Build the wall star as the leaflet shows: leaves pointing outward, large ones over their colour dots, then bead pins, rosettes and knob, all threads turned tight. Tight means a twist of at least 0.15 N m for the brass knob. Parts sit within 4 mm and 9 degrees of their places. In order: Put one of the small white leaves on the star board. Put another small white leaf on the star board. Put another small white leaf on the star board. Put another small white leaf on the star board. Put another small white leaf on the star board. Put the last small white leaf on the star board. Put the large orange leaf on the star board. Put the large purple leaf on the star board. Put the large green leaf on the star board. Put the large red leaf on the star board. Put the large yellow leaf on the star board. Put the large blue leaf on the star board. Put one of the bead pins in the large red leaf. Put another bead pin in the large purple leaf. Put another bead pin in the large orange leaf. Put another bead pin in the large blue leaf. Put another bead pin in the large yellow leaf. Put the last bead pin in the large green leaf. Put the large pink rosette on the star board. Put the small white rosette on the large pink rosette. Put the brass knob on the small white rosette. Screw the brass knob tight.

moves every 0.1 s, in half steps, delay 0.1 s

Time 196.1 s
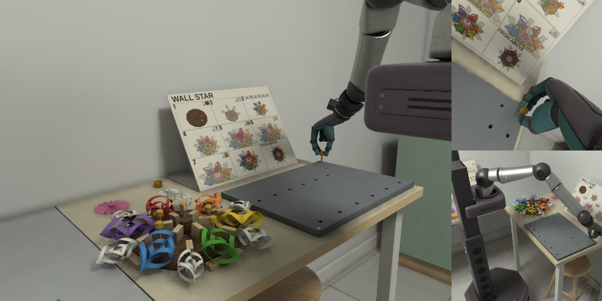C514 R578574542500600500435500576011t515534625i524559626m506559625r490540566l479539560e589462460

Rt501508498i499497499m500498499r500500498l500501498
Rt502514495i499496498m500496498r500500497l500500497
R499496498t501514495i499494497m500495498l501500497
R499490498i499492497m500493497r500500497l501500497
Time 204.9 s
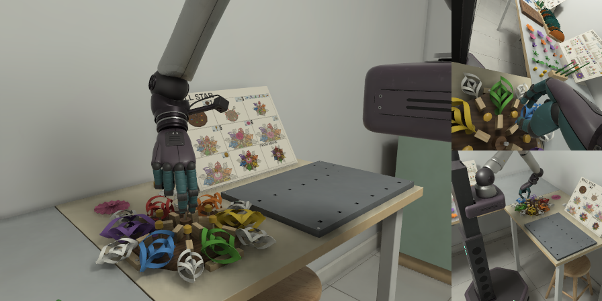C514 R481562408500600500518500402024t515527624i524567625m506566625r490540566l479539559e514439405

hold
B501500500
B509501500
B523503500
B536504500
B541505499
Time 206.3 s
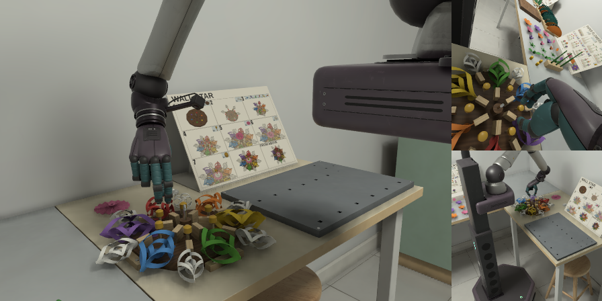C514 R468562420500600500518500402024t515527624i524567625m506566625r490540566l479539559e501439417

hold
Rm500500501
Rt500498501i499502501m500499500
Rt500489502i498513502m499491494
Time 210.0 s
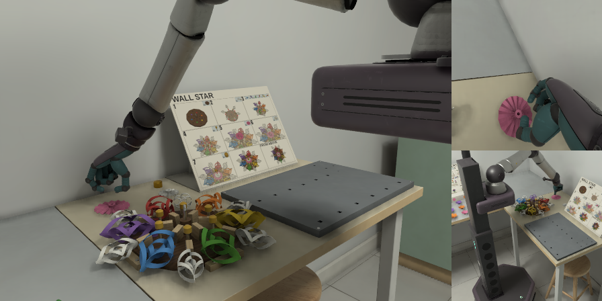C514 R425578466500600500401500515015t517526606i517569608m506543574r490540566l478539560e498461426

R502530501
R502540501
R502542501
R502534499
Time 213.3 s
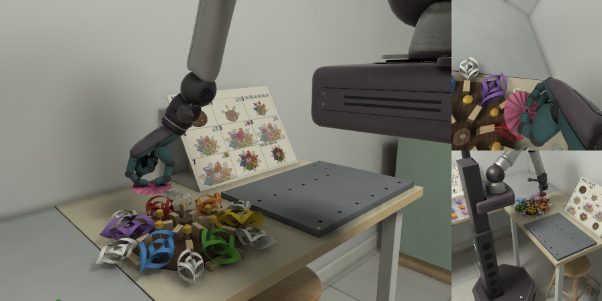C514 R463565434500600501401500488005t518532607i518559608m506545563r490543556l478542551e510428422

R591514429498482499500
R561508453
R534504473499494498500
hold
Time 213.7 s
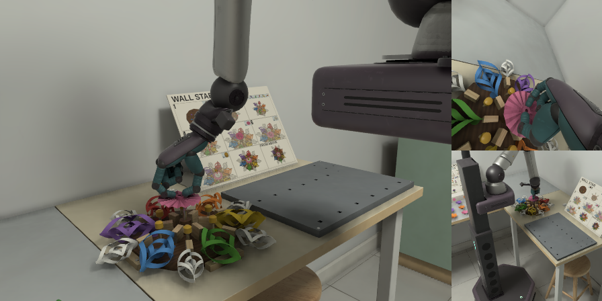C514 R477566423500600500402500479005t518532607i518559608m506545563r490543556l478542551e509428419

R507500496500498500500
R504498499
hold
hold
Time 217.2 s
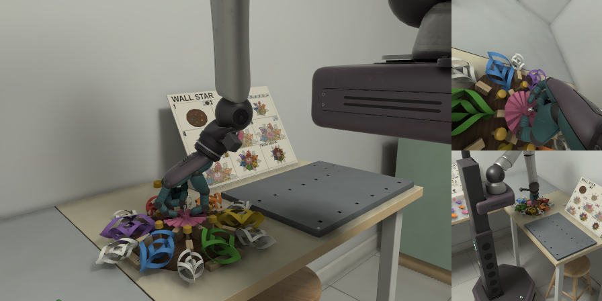C514 R478575422500600500402500478015t517525606i517568607m506544573r490541564l478540557e504436421

R498426509502502499500
R490430536504510501500r500500501l501500501
R483448568507518502500r500500501
R471470607511528503500e516484510
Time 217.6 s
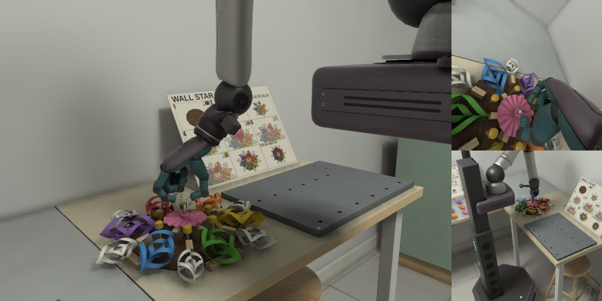C514 R477567424500600501402500479016t517525606i517568607m506544574r490540565l478540558e509428420

R462486637515534502500e504504513
R457494655517540501500
R455498662519542501500
R454498666519544501500
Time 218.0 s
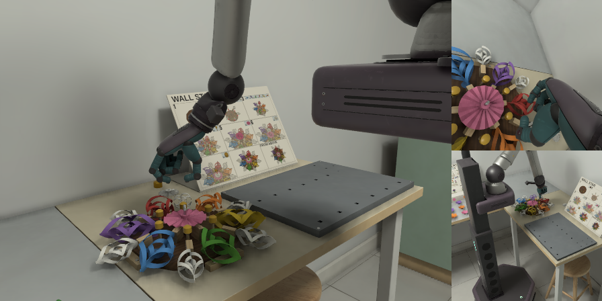C514 R471564445500600509400501498016t517525606i517568607m506544574r490540566l479540559e511428423

R454496666520544498500
R452498667520542498500
R453502662520542496500
R458518644518536497500
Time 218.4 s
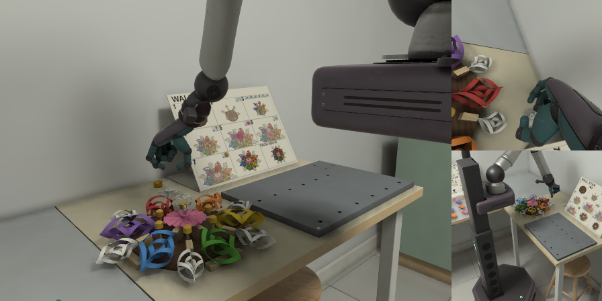C514 R464564468504599517402501518016t517525606i517568607m506544574r490540566l479540559e510432426

R467536619514530498500
R478562580510520499500
R488576543506512498500e457592496
R495572518e462580491
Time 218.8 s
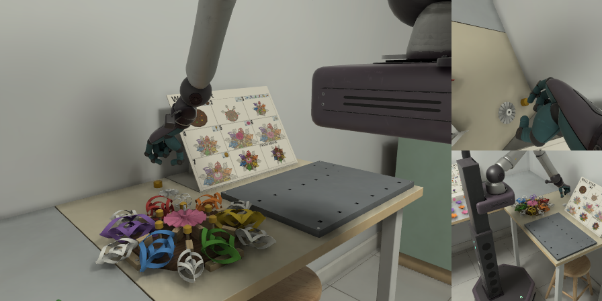C514 R459568488509597523406500535016t517525606i517568607m506544574r490540566l479540559e507442431

R499554504e472558490
R502530501e483534493
Re493516496
hold
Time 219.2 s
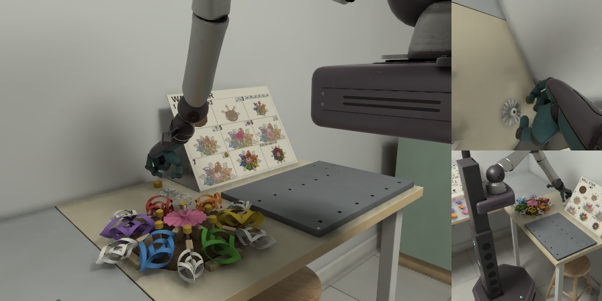C514 R458578491510597524407501538016t517525606i517568607m506544574r490540566l479540559e502452430

hold
hold
R502502499
R502506499501500502500
R502518499
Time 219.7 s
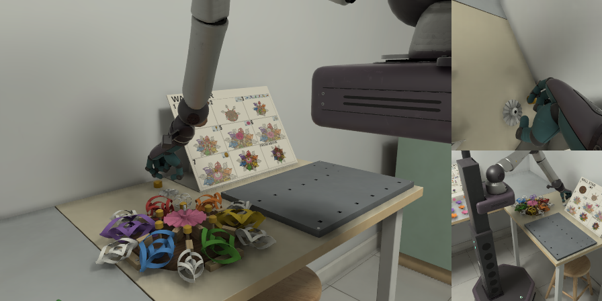C514 R458578491510597524407501538016t517525606i517568607m506544574r490540566l479540559e501453429

R502530499
R502540499
R502542499
R502534499
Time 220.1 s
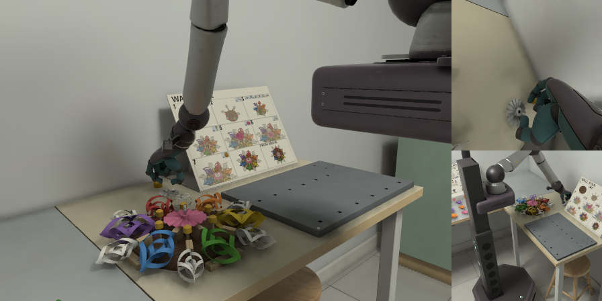C514 R458583491510597524407500538016t517525606i517568607m506544574r490540566l479540559e500458429

R504522499t500505500i500495500
hold
R504504499i500495500
Ri500495500
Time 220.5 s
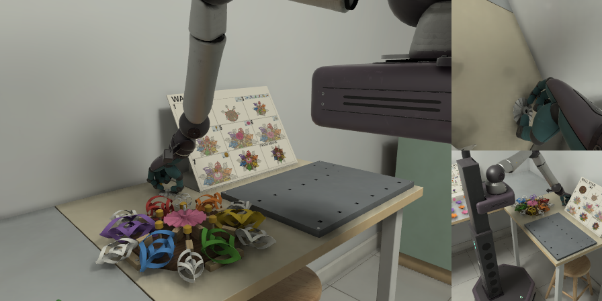C514 R458587491510597524407500538011t517529606i518565608m506544574r490540566l479540559e499461429

Rt500501500i500495500
Rt500502500i500495500
Rt500503500i500495500
Rt500501500i500499499
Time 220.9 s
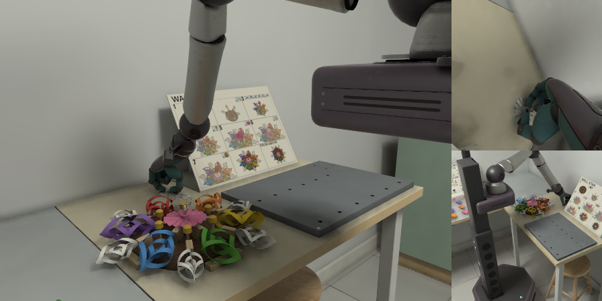C514 R458587491510597524407500538006t517531606i518560608m506544574r490540566l479540559e499461429

Rt501502499i501497498m500500499r500500499
Rt501505497i501494496m500500497r500500497l500500498
Rt501507497i502492496
R502490499m500500497r500500497l501500497
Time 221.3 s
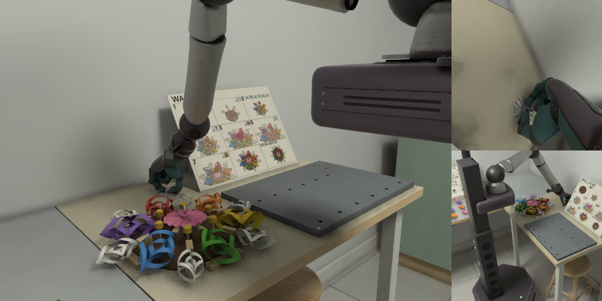C514 R458587491510597524407500538005t518532607i518560608m506544573r490541565l479540559e499461429

R502476499t501508496i502490495m500500497r500500497
R502442499m500500497l501501498
R503408497m500500497r500500497l500500498
R508388485500504500500
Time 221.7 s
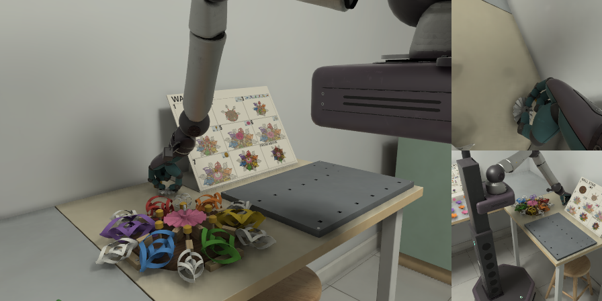C514 R458584491510597524407500538005t518532607i519560608m506544569r490540561l479540555e500459429

R514386464500506500500m500500497r500500497l500500498
R523414424500514500500
R535444385500520500500m500500497r500501498l500501498
R543474358499526498500
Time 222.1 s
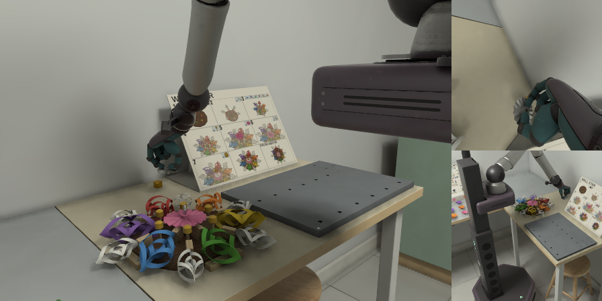C514 R460567484510597524409500541005t518532607i519560608m506544565r490540558l479540553e500441418

R549486343500530500500
R552492338500532500500m500501499r499501499l500501499e468504290
R553496336500532500500
R554498333500532500500
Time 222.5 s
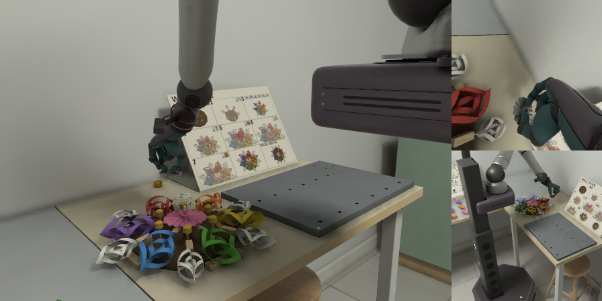C514 R466565463513597522415500553005t518532607i519560608m506544564r490541557l478541552e495439395

R553500334501532498500i501491496r500501499
R551506343501530498500
R547512357501528498500
R538512390500522500500
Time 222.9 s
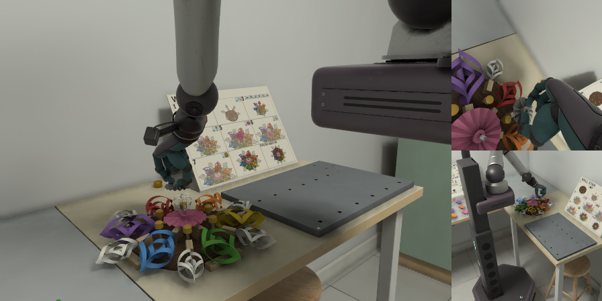C514 R473565438517597519425500566005t518532607i518560609m506545563r490542556l478542551e497442363

R526508425500514500500
R515504460500508500500
hold
hold
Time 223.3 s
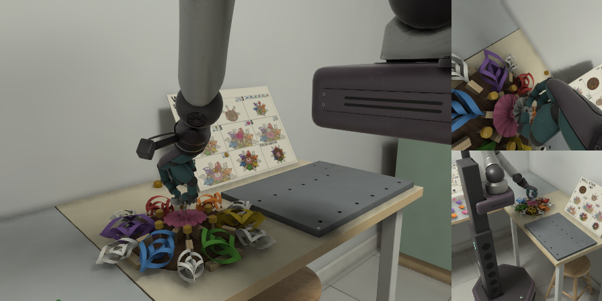C514 R478567423519597518432500574005t518532607i518560609m506545563r490542556l478542551e503446344

hold
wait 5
R502500501
R502504501
R502510501
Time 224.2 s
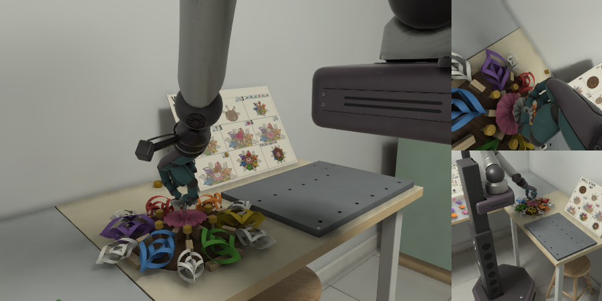C514 R478567422519597518432500574005t518532607i518560609m506545563r490542556l478542551e503446343

R502514501
R502514499
R502510499
R502506499
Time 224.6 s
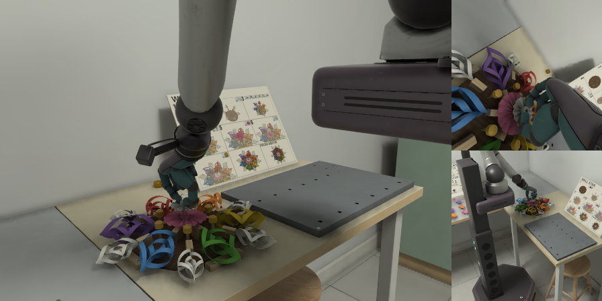C514 R478569423519596518432500574005t518532607i518560609m506545563r490542556l478542551e503448343

hold
hold
hold
R502502501
R502506501
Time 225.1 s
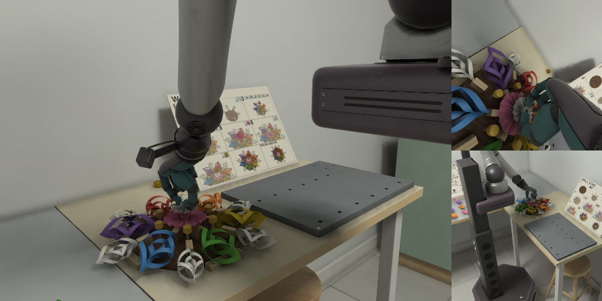C514 R478569422519597518432500574005t518532607i518560609m506545563r490542556l478542551e502449343

R502514501
R502520501
R502520501
R502516499t500506497i501493496
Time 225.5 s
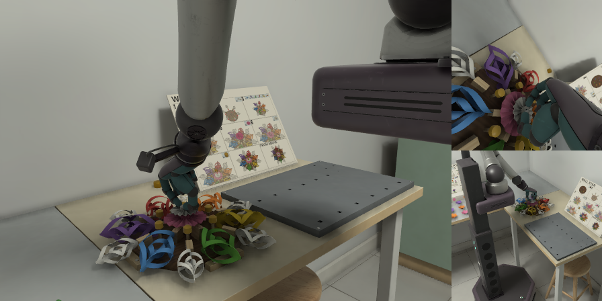C514 R478572423519597518432500574005t518532607i518560609m506545563r490542556l478542551e502450344

Rt500502499i500497499
Rt500499500i500501500
Rt500496501i500503500
Rt500494501i500506500
